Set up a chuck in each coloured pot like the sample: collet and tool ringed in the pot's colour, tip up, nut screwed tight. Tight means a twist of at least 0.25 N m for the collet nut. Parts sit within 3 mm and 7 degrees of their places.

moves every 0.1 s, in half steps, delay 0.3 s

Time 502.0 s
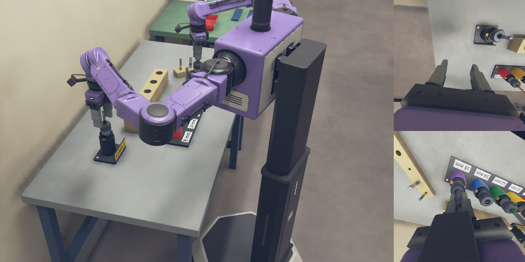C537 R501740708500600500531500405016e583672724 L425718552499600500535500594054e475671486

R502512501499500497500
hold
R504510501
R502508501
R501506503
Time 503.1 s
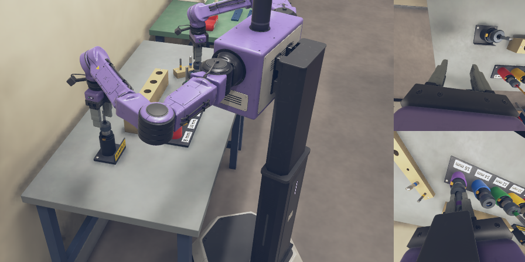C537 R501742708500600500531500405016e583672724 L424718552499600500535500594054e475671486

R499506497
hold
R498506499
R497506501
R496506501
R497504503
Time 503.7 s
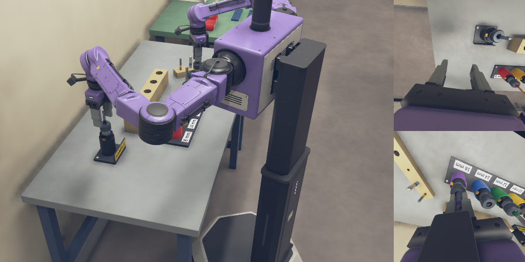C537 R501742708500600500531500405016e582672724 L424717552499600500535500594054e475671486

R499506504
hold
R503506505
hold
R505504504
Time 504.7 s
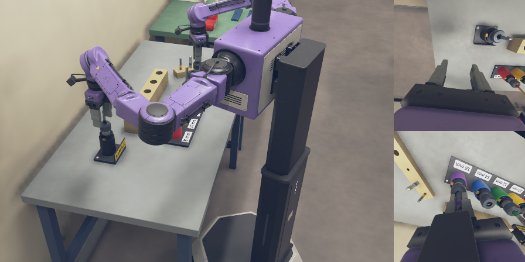C537 R501742709500600500531500405016e583672724 L424718552499600500535500594054e475671486

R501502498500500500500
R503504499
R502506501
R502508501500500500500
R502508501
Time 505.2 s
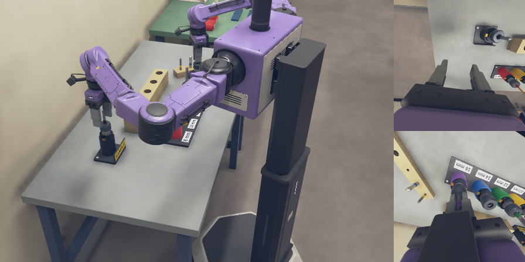C537 R501743709500600500531500405016e583672724 L424718552499600500535500594054e475671486

R500508500
R500506500
R500506500
R500506500502500501500
R502508501
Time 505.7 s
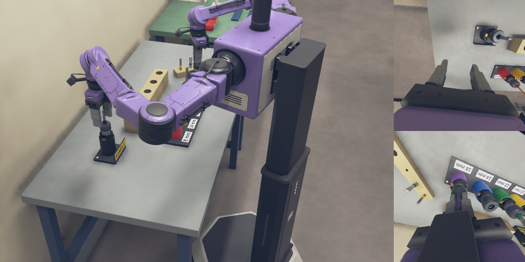C537 R501745709499600500531500405016e583672724 L424717552499600500535500594054e475671486

R500508500
R502510501
hold
hold
R502508501499500497500
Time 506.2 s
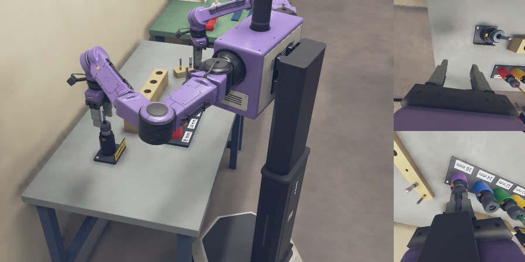C537 R501746709499600501531501405016e582673724 L424717552499600500535500594054e475671486

hold
hold
R502506501501500498500
R499500502500500500500
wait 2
R500500500
hold
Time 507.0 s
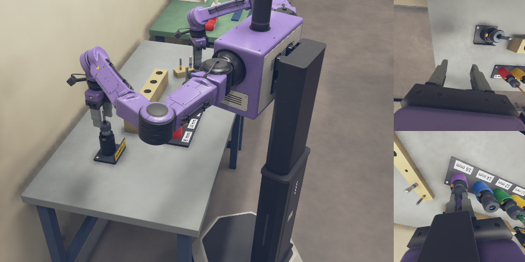C537 R501746709500600500531500405016e582673724 L424718552499600500535500594054e475671486

R500500500500500500537
hold
hold
hold
hold
hold
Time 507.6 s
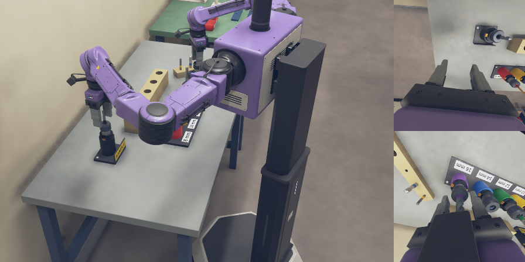C537 R501746709500600500531500405053e582673724 L424717552499600500535500594054e475671486

R500506500
R502518501
R502528501
R502526501
R500516500500500500460
R500506500500500500460
R500500500500500500460
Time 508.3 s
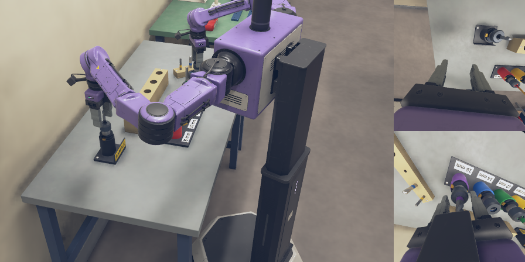C537 R501748709500600500531500405053e582673724 L424717552499600500535500594054e475671486

R500500500500500500490
R500500500500518500490
R500500500500560500490
R500500500500602500500
R500500500500630500500e501494498
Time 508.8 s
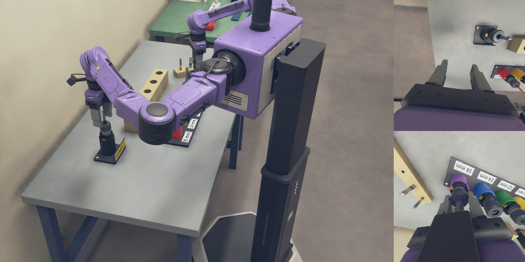C537 R501750709500600500531500405041e581674724 L424718552499600500535500594054e475671486

R500500500500638500500
R501500498500640500500
R501500498500638500500e497494501
R501500498500638500500
R501500498500638500500
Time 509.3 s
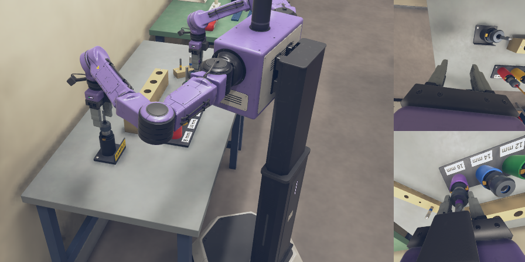C537 R501750709500600500455500411041e581672724 L424717552499600500535500594054e475671486

R501500498500640500500
R501500498500640500500e498492499
R499500497500640500500
R499500497500640500500
R499500497500640500500e492492500
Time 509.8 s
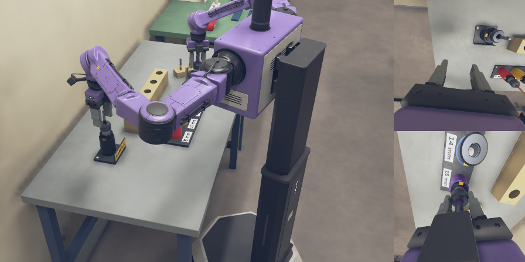C537 R502750709500600500400500492041e581670724 L424717552499600500535500594054e475671486

R499500497500638500500
R496500499500638500500
R496500499500638500500e492488500
R496500499500640500500
R496500499499640502500
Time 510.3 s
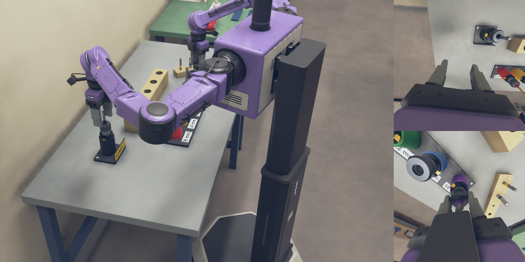C537 R502750709500600500442500582041e580668724 L424717552499600500535500594054e475671486

R496500501499640502500e494492498
R496500501499640502500
R497500501500640500500
R497500501500634500500e494486498
R497500501500618500500
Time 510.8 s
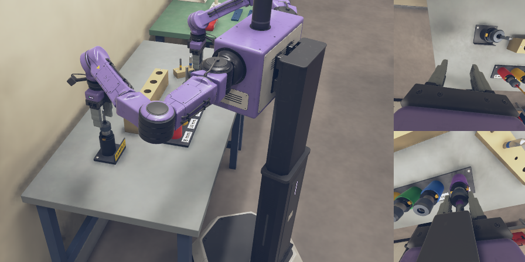C537 R502750709500600500540500591041e579665724 L425718552499600500535500594054e475671486

R497500501500602500500
R497500501502594501500e496492499
R497500503502592501500
R497500501502590501500
R497500501500580500500
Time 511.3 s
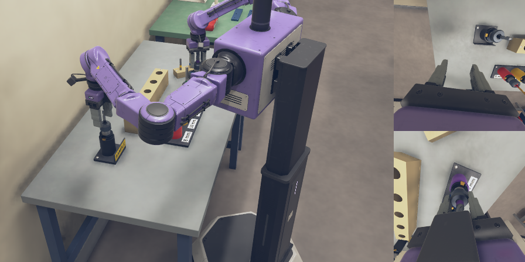C537 R502750709500600500597500525041e578663723 L424717552499600500535500594054e475671486

R498500499500554500500
hold
hold
hold
R498500499500500500515
